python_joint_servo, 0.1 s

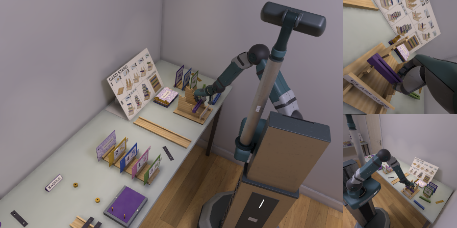R joints -57 44 112 -16 -24, 367 472 77, 25 -6 -97, 25 97 1, 13, tips 15 31 124, 21 58 125, 4 60 125. Torso joints 686. Base. Camera -1028 293 1279, 70 18 -69, 31 -95 7
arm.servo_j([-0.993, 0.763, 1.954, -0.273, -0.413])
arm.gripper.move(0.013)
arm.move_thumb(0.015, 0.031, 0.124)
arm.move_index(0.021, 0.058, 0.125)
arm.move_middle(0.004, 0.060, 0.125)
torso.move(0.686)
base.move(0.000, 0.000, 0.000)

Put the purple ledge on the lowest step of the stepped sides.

arm.servo_j([-0.994, 0.775, 1.952, -0.283, -0.412])
arm.gripper.move(0.000)
arm.move_thumb(0.015, 0.045, 0.120)
arm.move_index(0.021, 0.049, 0.122)
arm.move_middle(0.004, 0.054, 0.123)
